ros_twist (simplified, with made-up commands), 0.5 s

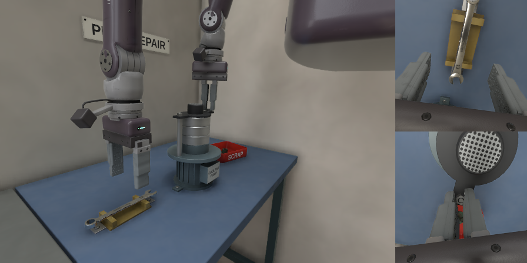R 385 -52 215, 0 0 -100, 90 43 0, 12. L 401 215 87, 0 0 -100, 100 -1 0, 76. Base. Camera 56 447 276, 58 -79 -23, -80 -60 3

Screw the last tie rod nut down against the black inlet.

right_twist: {linear: {x: 0.000, y: 0.001, z: 0.000}, angular: {x: 0.00, y: 0.01, z: -1.97}}
right_gripper: {position: 0.008}
left_twist: {linear: {x: 0.000, y: 0.000, z: 0.000}, angular: {x: 0.00, y: 0.00, z: 0.00}}
left_gripper: {position: 0.076}
cmd_vel: {linear: {x: 0.000, y: 0.000}, angular: {z: 0.000}}
